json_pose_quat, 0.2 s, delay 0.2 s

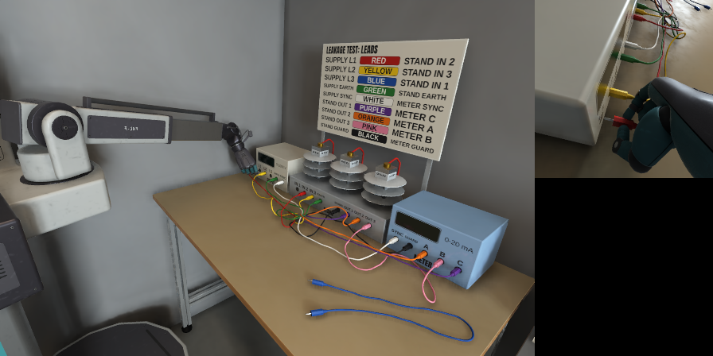R 822 35 35, 43 4 -90, -37 -90 -22, 0, tips 16 36 104, 19 59 104, 7 32 70, -8 29 64, -17 31 56. Base. Camera -135 -881 557, 70 61 -38, 66 -75 1
{"arm": {"position": [0.822, 0.035, 0.035], "rotation": [0.068, -0.952, 0.208, -0.212], "gripper": 0.000, "thumb": [0.016, 0.036, 0.104], "index": [0.019, 0.059, 0.104], "middle": [0.007, 0.032, 0.070], "ring": [-0.008, 0.029, 0.064], "little": [-0.017, 0.031, 0.056]}, "base": [0.000, 0.000, 0.000]}

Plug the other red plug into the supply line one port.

{"arm": {"position": [0.832, 0.033, 0.036], "thumb": [0.019, 0.046, 0.099], "index": [0.020, 0.050, 0.099], "ring": [-0.008, 0.029, 0.062], "little": [-0.016, 0.031, 0.056]}}
